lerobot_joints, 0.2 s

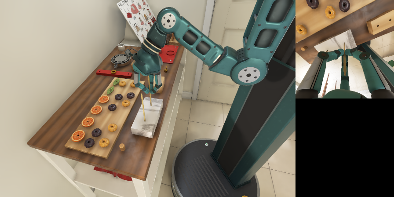R joints 38 -5 130 21 -91 150, 337 -151 962, -1 -2 -100, -100 2 1, 3, tips 0 -11 152, 9 5 153, -8 5 153. Torso joints 783. Base. Camera 478 296 1356, -20 -70 -69, -94 34 -7
{"j1.pos": 37.5, "j2.pos": -5.3, "j3.pos": 129.7, "j4.pos": 21.5, "j5.pos": -90.5, "j6.pos": 150.0, "grip.pos": 2, "thumb_x.pos": 0.0, "thumb_y.pos": -10.9, "thumb_z.pos": 152.3, "index_x.pos": 8.6, "index_y.pos": 5.0, "index_z.pos": 152.6, "middle_x.pos": -7.9, "middle_y.pos": 4.6, "middle_z.pos": 152.6, "t1.pos": 783.2, "forward.pos": 0.0, "left.pos": 0.0, "turn_left.pos": 0.0}

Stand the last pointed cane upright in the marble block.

{"j1.pos": 37.6, "j2.pos": -2.4, "j3.pos": 134.2, "j4.pos": 21.7, "j5.pos": -97.5, "j6.pos": 152.7, "grip.pos": 6, "thumb_x.pos": 0.0, "thumb_y.pos": -14.9, "thumb_z.pos": 151.3, "index_x.pos": 12.6, "index_y.pos": 7.0, "index_z.pos": 151.6, "middle_x.pos": -12.0, "middle_y.pos": 7.1, "middle_z.pos": 151.6, "t1.pos": 783.3, "forward.pos": -0.2, "left.pos": 0.0, "turn_left.pos": 0.0}
